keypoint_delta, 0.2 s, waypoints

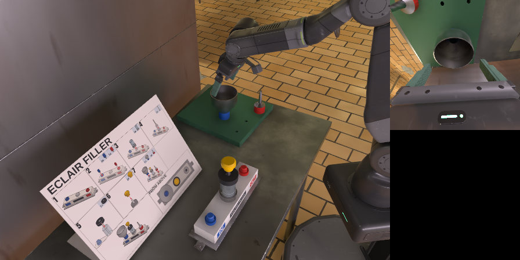R 58 642 953, -29 94 21, -59 0 -81, 110. Camera 1668, -5 67 74, 100 7 0

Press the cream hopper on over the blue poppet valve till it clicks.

R500505502501500499500500500
